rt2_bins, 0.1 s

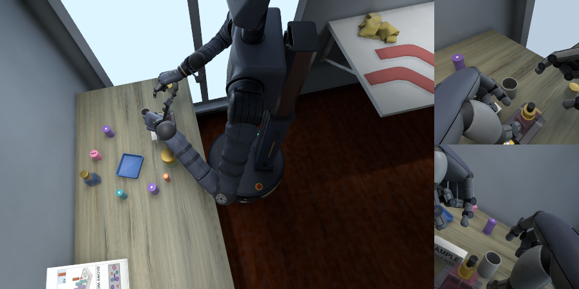R 421 -17 152, 40 33 -85, 83 27 49, 44, tips 15 6 124, 15 86 125, 6 43 74, -10 40 66, -21 39 60. L 418 85 151, -14 -61 -78, -97 22 0, 15, tips 15 -26 124, 15 -68 126, 6 -44 74, -10 -40 66, -21 -39 59. Base. Camera 120 673 1107, 5 -43 -90, -100 -4 -3

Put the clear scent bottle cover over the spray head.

0 139 117 124 139 135 112 161 128 129 128 128 123 128 128 128 127 128 128 127 128 128 127 123 144 135 128 128 128 214 128 128 128 128 128 128 128 128 128 128 128 128 128 128 128 128 128 128
